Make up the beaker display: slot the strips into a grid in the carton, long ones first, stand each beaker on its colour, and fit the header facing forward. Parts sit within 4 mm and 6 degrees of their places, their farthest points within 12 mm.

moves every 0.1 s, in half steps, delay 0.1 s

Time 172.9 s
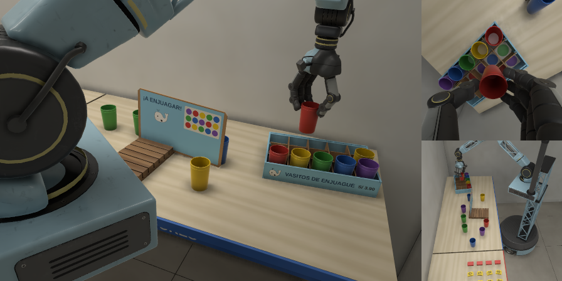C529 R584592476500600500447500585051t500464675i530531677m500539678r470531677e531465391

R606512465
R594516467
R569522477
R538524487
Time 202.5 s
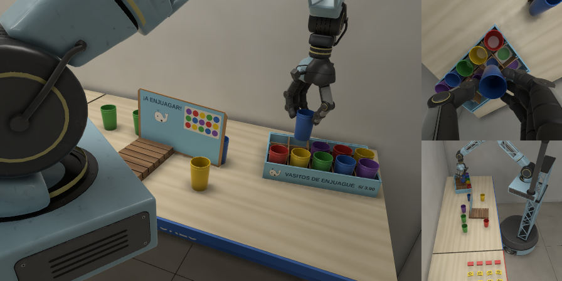C529 R578597475501600500446500584051t500464675i530530677m500538678r470531677e528464393

hold
hold
hold
R503516497503502503500
R505534496505502503500
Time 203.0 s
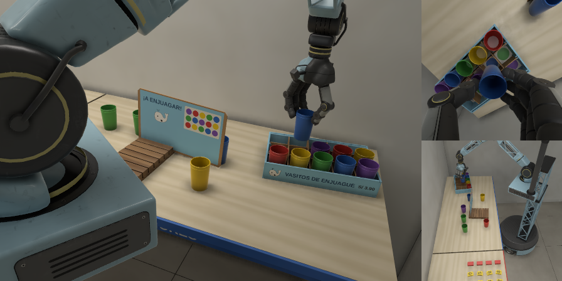C529 R578597475500600500446500584051t500464675i530530677m500538678r470531677e528464393

R505556496
R502568499
R498574501
R500576500
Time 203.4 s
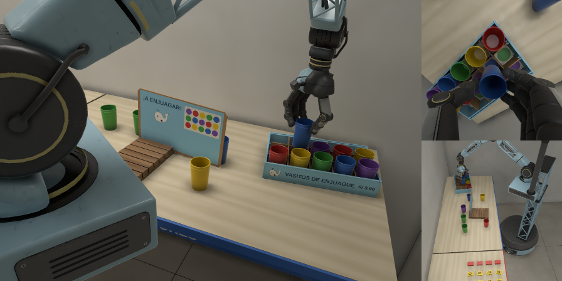C529 R578609475499600502447498585051t500464675i530530677m500538678r470531677e532471395

R499564498
R499552498
R497536500
R500526500
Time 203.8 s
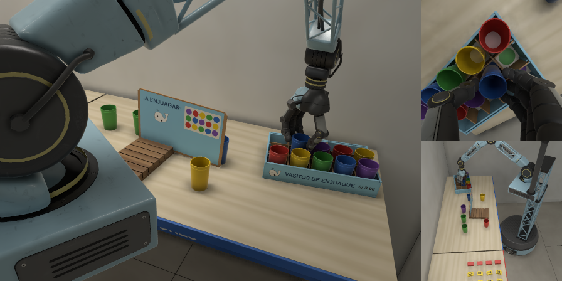C529 R578620475499600502447498585051t500464675i530530677m500538678r470531677e534476398

R500514500
hold
hold
hold
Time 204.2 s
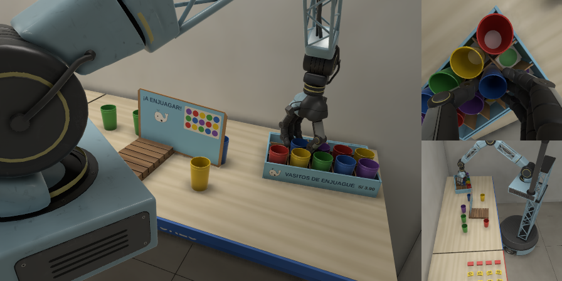C529 R578624475499600502447498585051t500464675i530530677m500538678r470531677e535478399

hold
R502500499t500503500m500495499
Rt500499500m500499500
R500502500i500501500m500501500r500501500
R500502500
Rt500499500i500502500m500501500r500502500
Rt500499500i500502500m500501500r500502500
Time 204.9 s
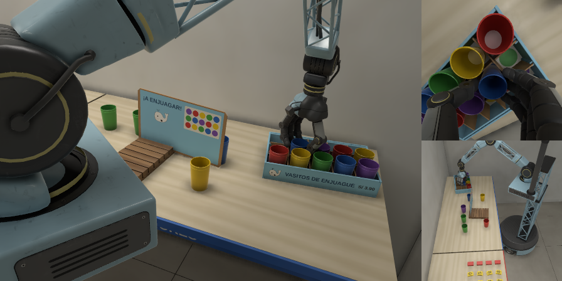C529 R578624475499600502447498585054t500462676i530531677m500540678r470532678e535479399

Rt500495500i500506500m500505500r500506500
Rt500495500i500508501r500508500
Ri500507501m500503500
Ri500505501m500499500
R498490501
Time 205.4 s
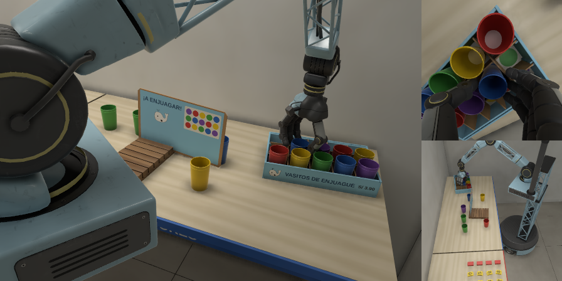C529 R578624475499600502447498585062t500458675i530539678m500544678r470540678e535479399

R498474501m500497500
R494458505
R485450507
R464456519t500498501i500501500m500500499r500501501
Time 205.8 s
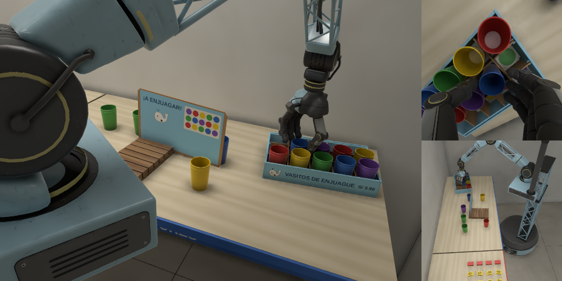C529 R577619476499600502447498585060t500458675i530540678m500542678r470540678e533474397

R434472530
R408486542t500498500i500502500m500501500r500501500
R393494546r500501500
R389496547
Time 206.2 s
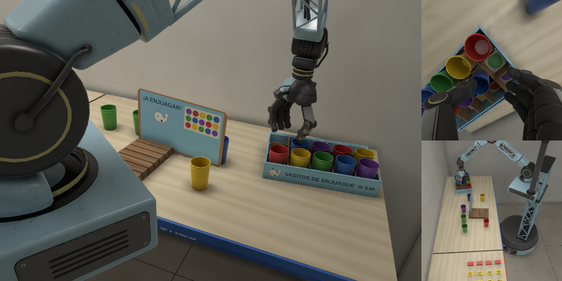C529 R566614481499600502447498585062t500456676i530541678m500542678r470541678e527470400

R390500546i500501500m500501500r500501500
R389502544t500499500i500501500r500501500
R390502546r500501500
R389500544i500501500m500501500r500501500
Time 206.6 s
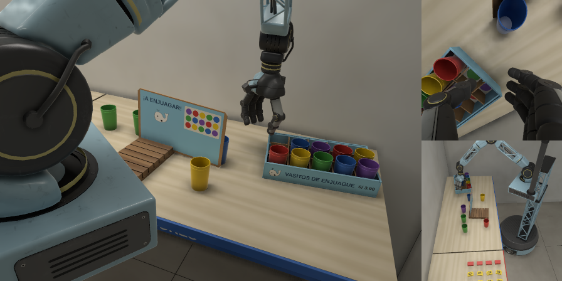C529 R541614491499600502447498585064t500455676i530542678m500543678r470542678e513465410

R389500544i500501500r500501500
R388500543t500499500i500502500m500501500r500501500
R388500543r500501500
R388498543499500498500t500498500m500501500r500502500
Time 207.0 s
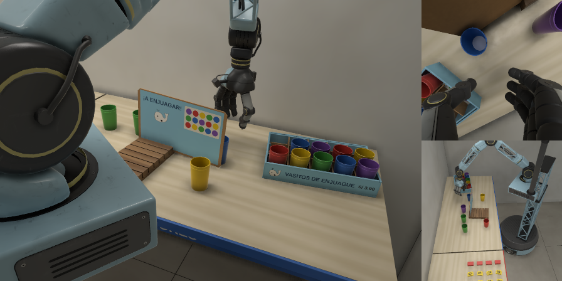C529 R519614500499600502447498585065t500455676i530544678m500543678r470543678e502464417

R389498541
R388498543i500501500m500502500
R389498541
R388498540t500499500i500501500r500501500
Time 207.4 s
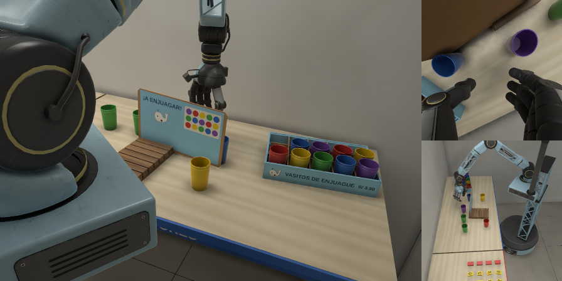C529 R496613508500600501447499585068t500453676i530544678m500545678r470545678e489464425

R387498538i500501500
R387498536t500498500i500502500m500501500r500501500
R387498533500498500500i500501500r500501500
R386496531i500501500m500501500r500501500
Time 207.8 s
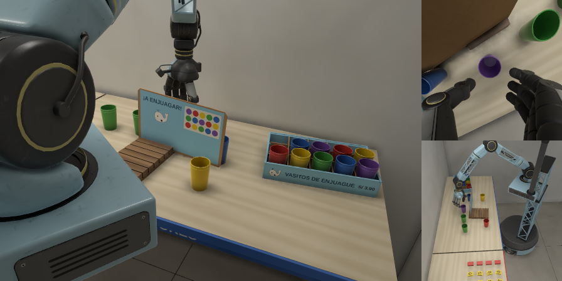C529 R476613515500600501447499585069t500453676i530545678m500545678r470545678e479465429

R383494531i500501500r500501500
R385492530500500500500t500499500m500501500r500502500
R384494525i500501500
R384494522t500499500i500501500m500502500
